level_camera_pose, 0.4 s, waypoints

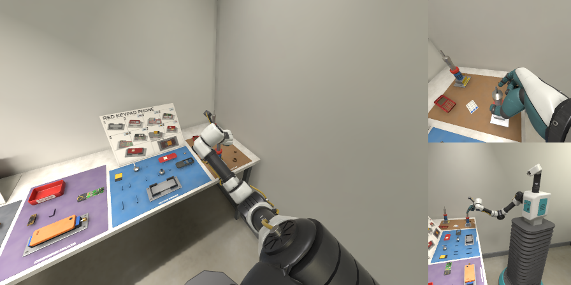R 40 452 639, -27 78 57, 90 0 43, 32, tips 15 14 124, 16 80 126, 7 44 72, -10 40 62, -21 40 56. Base. Head -43 35. Camera 638, 1 59 80, 100 -2 0
R510613410473578557590500543032t500500500i500500500m500500500r500500500l500500500 B500500500 E500500

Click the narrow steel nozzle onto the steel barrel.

R510613409473578557590500543032i500499500m500500502r500500504l500500503
